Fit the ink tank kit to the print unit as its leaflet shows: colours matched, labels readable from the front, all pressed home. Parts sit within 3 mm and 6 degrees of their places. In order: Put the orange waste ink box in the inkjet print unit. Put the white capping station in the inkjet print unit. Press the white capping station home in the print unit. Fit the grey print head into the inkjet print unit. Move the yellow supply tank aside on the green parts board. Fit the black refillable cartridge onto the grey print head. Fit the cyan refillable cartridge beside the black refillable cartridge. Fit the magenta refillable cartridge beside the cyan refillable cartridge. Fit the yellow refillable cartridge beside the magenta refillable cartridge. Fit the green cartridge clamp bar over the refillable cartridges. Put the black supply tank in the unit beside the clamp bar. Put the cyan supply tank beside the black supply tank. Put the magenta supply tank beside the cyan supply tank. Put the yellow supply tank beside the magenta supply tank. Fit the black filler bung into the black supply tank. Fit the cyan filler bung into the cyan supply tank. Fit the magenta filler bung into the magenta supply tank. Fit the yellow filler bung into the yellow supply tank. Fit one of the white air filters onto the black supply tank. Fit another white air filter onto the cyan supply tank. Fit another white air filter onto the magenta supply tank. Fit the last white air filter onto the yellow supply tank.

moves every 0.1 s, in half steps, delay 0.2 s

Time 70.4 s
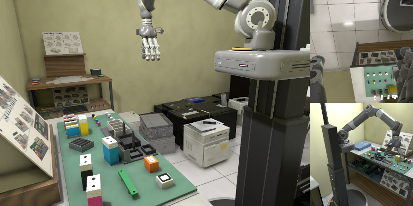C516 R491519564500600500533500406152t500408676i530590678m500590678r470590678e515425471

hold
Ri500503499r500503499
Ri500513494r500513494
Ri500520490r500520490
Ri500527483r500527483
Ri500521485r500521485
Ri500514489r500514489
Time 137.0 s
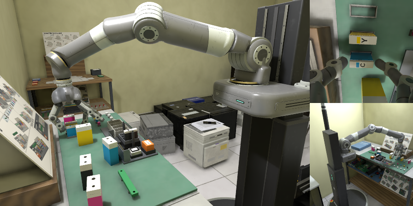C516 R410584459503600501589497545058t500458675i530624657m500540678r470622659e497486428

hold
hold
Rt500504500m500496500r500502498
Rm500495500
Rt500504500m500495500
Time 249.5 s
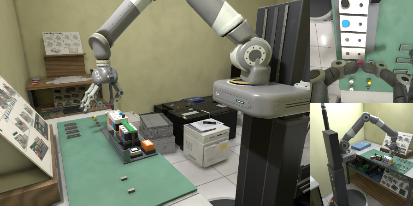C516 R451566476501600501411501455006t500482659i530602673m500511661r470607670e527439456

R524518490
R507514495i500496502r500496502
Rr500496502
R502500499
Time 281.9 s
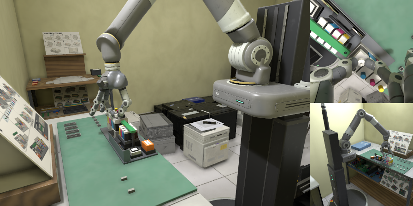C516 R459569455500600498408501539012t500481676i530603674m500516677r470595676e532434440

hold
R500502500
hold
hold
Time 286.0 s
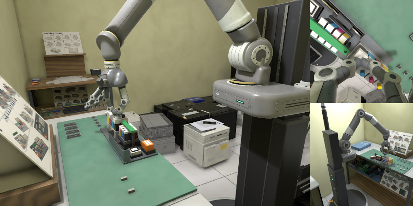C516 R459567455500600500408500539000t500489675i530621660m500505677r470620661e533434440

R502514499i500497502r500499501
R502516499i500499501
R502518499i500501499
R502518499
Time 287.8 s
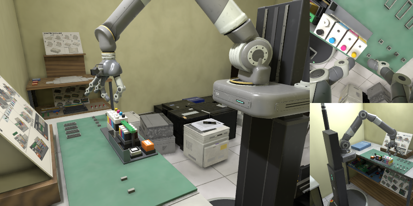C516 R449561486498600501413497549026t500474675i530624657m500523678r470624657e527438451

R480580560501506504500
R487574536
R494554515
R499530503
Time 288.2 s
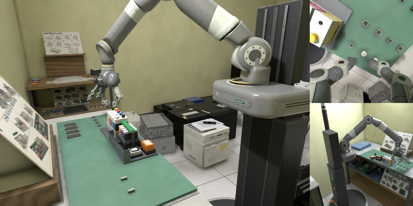C516 R443576504497600502416497554026t500474675i530625657m500523678r470624657e515451461

R502514499
R499504498501502502500
R499500498
hold
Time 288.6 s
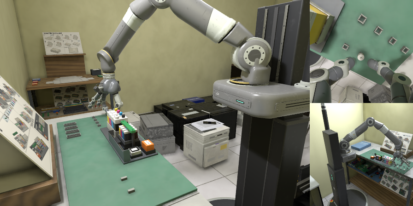C516 R442584507496600502416496554026t500474675i530625657m500523678r470624657e512456463

R500500500
R499510498
R501520497
R501522497
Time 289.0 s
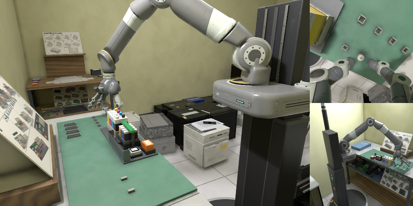C516 R442585506496600503416495555026t500474675i530625657m500523678r470624657e512456463

R500520500
R500516500
R500510500
hold
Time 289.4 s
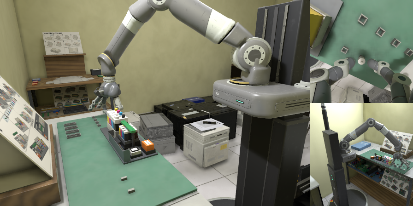C516 R442590506496600502417495555026t500474675i530625657m500523678r470624657e510458464

hold
Rt500503500m500497500
Rt500504500m500496500
Rm500496500
Rt500504500m500496500
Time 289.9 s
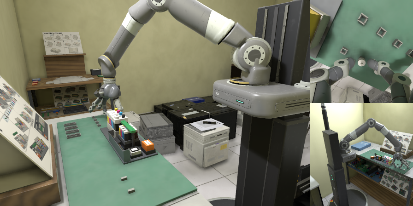C516 R442590506496600502417495555025t500474675i530625657m500523678r470624657e510459464

Rt500504500m500496500
Rt500504500m500496500
Rt500504500m500501500
Rt500501500i500499501m500496499r500499501
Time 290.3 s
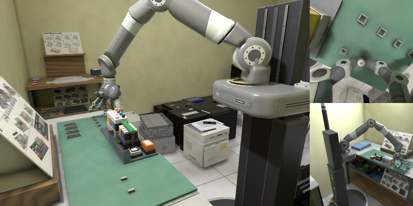C516 R442590506496600502416495555015t500479675i530625657m500518678r470624657e510459464

Rt500503499i500494505m500491497r500495504
Rt500505498i500493506m500487495r500493506
R500498500t500506497i500493506r500492506
R500484500t500508497i500492506m500488496r500492506
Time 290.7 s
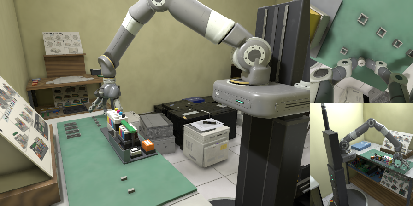C516 R442590506496600502416495555013t500480676i530622660m500517678r470622659e510459464

R501466497i500492506r500492506
R504442492500498500500t500507498i500492506r500492505
R507422483i500492505r500492505
R513414457499496498500i500492505r500492505
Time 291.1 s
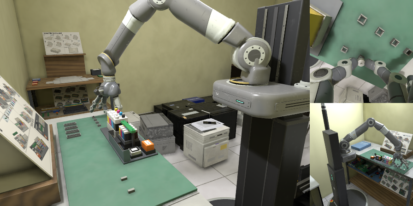C516 R442587506496600503416495555012t500481675i530614666m500516678r470613666e511456463

R523420431499492496500r500492505
R528434410498490494500i500494503r500492504
R532452398498488494500r500492504
R534474391498488494500i500496502r500494503
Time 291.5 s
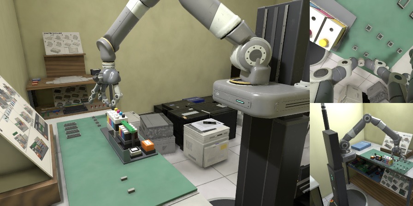C516 R445569497496600502414495551012t500481676i530605672m500516678r470603672e520445457

R534490391498488494500i500496502
R530508403498488494500
R523524424496490495500
R514530455i500497501
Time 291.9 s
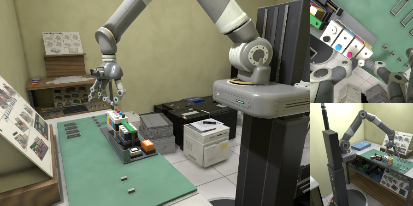C516 R452562474498600501410498544012t500481676i530599675m500516678r470595676e530436447

R506528481499498498500
R502516495
hold
hold
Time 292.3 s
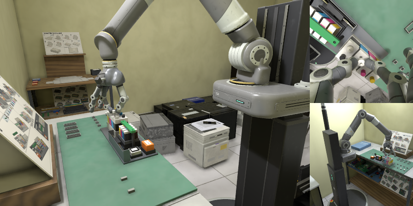C516 R456567463501600500408501539012t500481676i530595676m500516678r470595676e530436443

hold
hold
R498502501496500501500
R496504501
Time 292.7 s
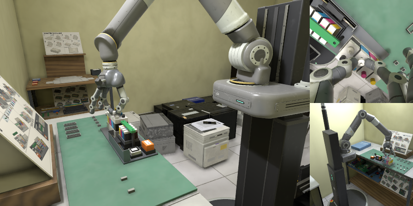C516 R456568462501600500408501539012t500481676i530595676m500516678r470595676e529436443

R499504503497500499500
R500504500
R500504500
hold
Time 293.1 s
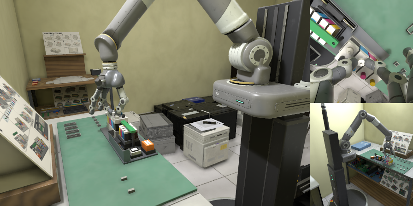C516 R456569463501600498408502539012t500481676i530595676m500516678r470595676e528437444

R500502500
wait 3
Rt500504499m500494498
Rt500499500m500499500
Rt500498500m500502500
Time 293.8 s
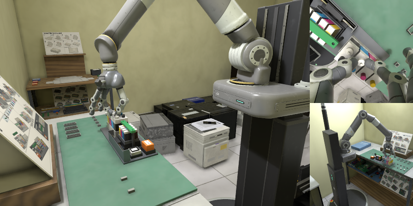C516 R456569463501600497408502539012t500481676i530595676m500516678r470595676e528437444

Rt500497500m500503500
Rt500497500m500504500
hold
Rm500503500
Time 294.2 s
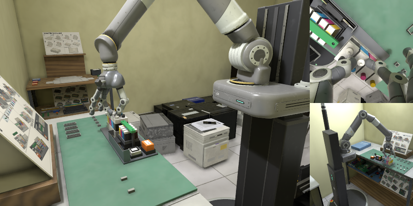C516 R456569463501600497408502539016t500478676i530595676m500518678r470595676e528437444

hold
R500496500m500502500
R500488500
R500478500i500511494r500511494
R500472500i500517491r500517491
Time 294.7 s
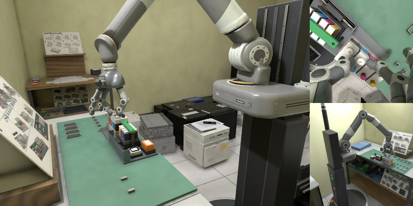C516 R456569463501600497408502539022t500476676i530595676m500521678r470595676e528437444

R500474500i500517490r500517490
R500482500500500500500i500516489r500516489
R499490498i500514490r500513490
Ri500510492r500510492
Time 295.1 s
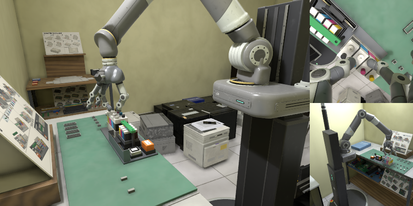C516 R456564463501600498408502539022t500476676i530610668m500522678r470610668e531435444

Rr500506495
Ri500503498
hold
Rt500505500m500495500
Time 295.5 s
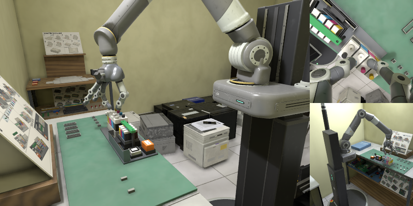C516 R456563462501600497408502539023t500476676i530624657m500522678r470624657e532434444

R500502500
R500506500503500501500t500505500m500495500
R500506500t500505500m500495500
R500506500t500505500m500495500
R500506500502500499500t500505500m500495500
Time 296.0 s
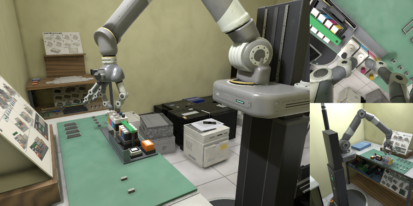C516 R455563463500600498408501539014t500480676i530625657m500517678r470624657e532435444

R500506500t500505500m500495500
R499506498503500501500t500505500m500495500
R500506500t500505500m500495500
R500506500t500508497i500498502m500488495r500498502
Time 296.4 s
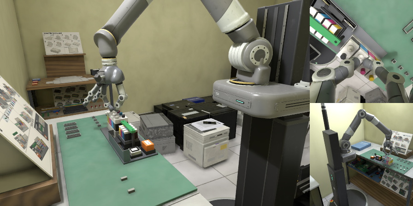C516 R455565462501600499408501539003t500486676i530625657m500512678r470624657e531435443

R500506500t500519490i500494505m500471484r500493506
R500506500t500515492i500493506m500477488
R500508500t500508496i500492506m500487494r500492506
R500508500t500501499i500492506m500497498r500492506
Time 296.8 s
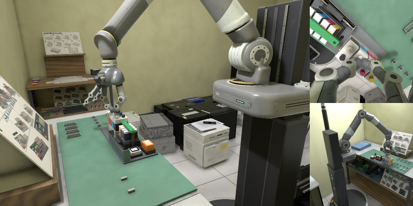C516 R455566462500600500408500539000t500490675i530623659m500507678r470622659e530436443

R500510500t500502499i500492506m500496498r500492506
R501512502t500503499i500493505m500495498r500493504
R501514502i500498501r500499500
R500516500i500503498r500504497
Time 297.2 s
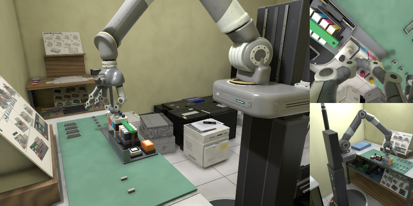C516 R455567462500600500408500539000t500491674i530613666m500506676r470612667e530436443

R500516500t500503500i500506496r500507496
Ri500505496m500495499r500506496
Ri500503497
Ri500503498
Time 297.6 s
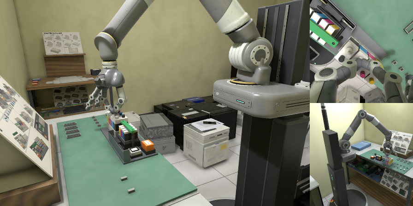C516 R455567462500600500408500539000t500492674i530613666m500506676r470614666e529436443

Rr500502499
R500508500t500501500i500501499m500497499r500502499
R500490500t500494501i500503497m500505500r500504497
R501470504t500486501i500506495m500514501r500505495
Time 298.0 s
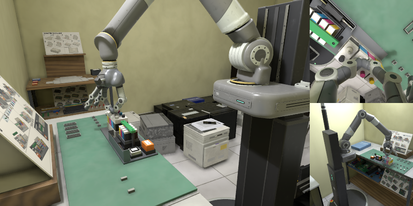C516 R455567462500600500408500539000t500492675i530618663m500506677r470618663e530436443

R500450506t500484501i500507494m500516501r500505495
R491454524500502500500r500505496
R480480553501506502500r500503497
R472506584501508502500i500504497
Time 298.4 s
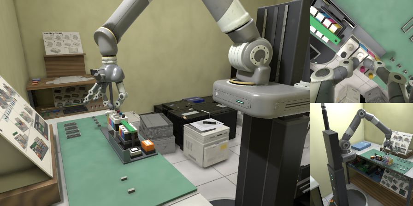C516 R455560464500600500408499539018t500479676i530623658m500520678r470619662e533433444

R464520604501510502500r500505496
R460530611501510502500i500503497r500503497
R461538613501510504500
R463546612502510506500r500505496
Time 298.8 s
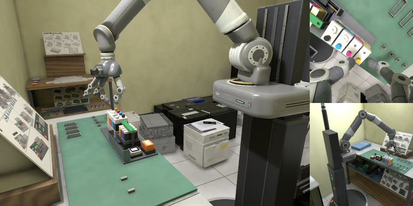C516 R448561483499600501411499545026t500474676i530625657m500523678r470620661e525440452

R465552607502510506500
R467560594503508503500
R472566573503506503500r500505496
R483562548501504504500
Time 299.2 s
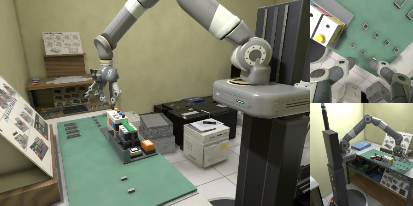C516 R440572507497600502415497552026t500474676i530625656m500523678r470622660e514454464

R492546526501504504500r500501498
R496526508
hold
hold
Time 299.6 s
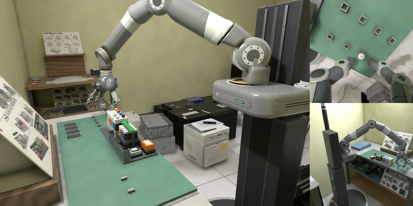C516 R437584517496600502417496555026t500474676i530625657m500523678r470624657e509462469

Rr500500501
R500500500
R500506500r500500501
R501516497
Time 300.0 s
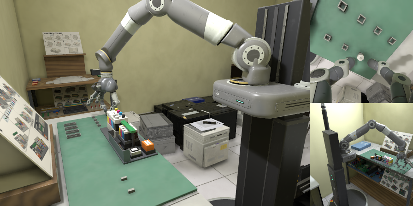C516 R437584516496600503416495555026t500474676i530625656m500523678r470625656e509462469

R501522497
R499524498r500501499
R500520500
R500512500
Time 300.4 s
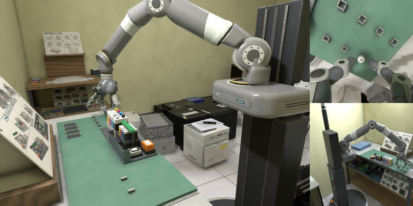C516 R437587516496600503416495555026t500474676i530625656m500523678r470623658e508463469

R500504500
hold
hold
Rt500506500m500495500
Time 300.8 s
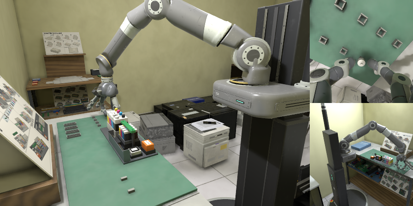C516 R437590516496600503416495555026t500474676i530625656m500523678r470623658e507465470

hold
Rm500495500
Rt500506500m500495500
Rt500506500m500495500
Rt500501499m500498499
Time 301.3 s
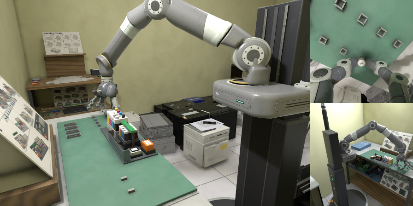C516 R437590516496600503416495555016t500479676i530625656m500519678r470623658e508465470

Rt500503498i500497503m500493497r500500499
Rt500506497i500493506m500489495r500496503
R500492500t500508497i500493506m500488495r500492506
R500476500i500492506r500493506
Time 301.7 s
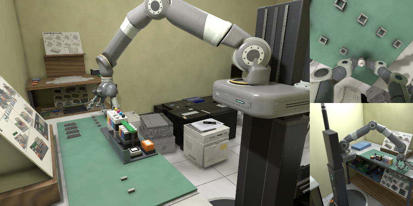C516 R437590516496600503416495555013t500481676i530622659m500517678r470619662e508465470

R504452492500498500500i500492506r500495503
R506430481i500492506r500498501
R513418459499496498500i500492505r500497502
R522418435499492496500i500492505r500493504e536440452
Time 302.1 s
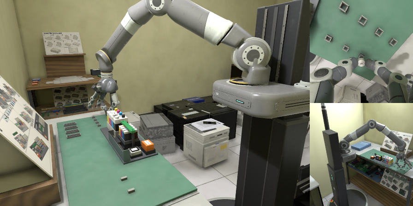C516 R437580514495600503416495554012t500481676i530613667m500517678r470609669e511458467

R528428414499490496500i500492505
R531444400498490494500i500492505
R536464395498490494500i500493504r500495502
R536480390496488495500
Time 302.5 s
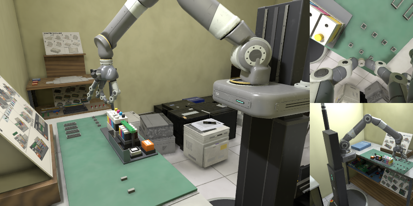C516 R442566499496600502413496549012t500481676i530604672m500517678r470603673e518448459

R534496395496488495500r500495502
R529514412498490494500i500498501r500495502
R521528438499492496500
R510530467
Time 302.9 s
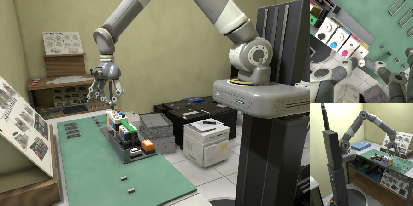C516 R450563476499600500409499541012t500481676i530599675m500517678r470598675e527438449

R503522490
R501510497499500498500
hold
hold
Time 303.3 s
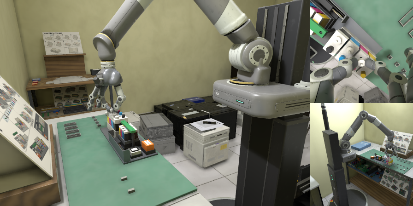C516 R452568470500600500408500539012t500481676i530598676m500517678r470595676e526439446

hold
R498502501498500501500
R498504501
R500504500
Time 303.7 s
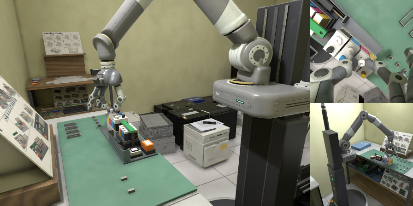C516 R452568470500600499408501539012t500481676i530598676m500517678r470595676e526439446

R500504500
R500504500
R500504500
hold
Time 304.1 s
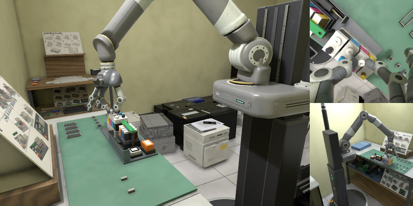C516 R452569470500600499408501539012t500481676i530598676m500517678r470595676e526439446

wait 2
Rt500504498m500494498
Rt500501500m500499500
Rt500498500m500501500
Rt500497500m500503500
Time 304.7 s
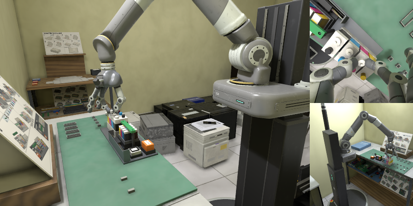C516 R452569470500600499408501539013t500481676i530598676m500517678r470595676e525439446

Rt500496500m500503500
hold
Rm500501500
hold
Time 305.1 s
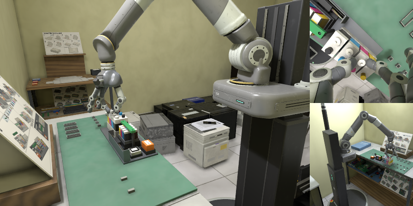C516 R452569470500600499408501539018t500479676i530598676m500520678r470595676e525439446

R500496500
R500488500
R500480500t500499500i500511494m500501500r500512494
R500474500i500516490r500517491
R500474500i500516490r500517490
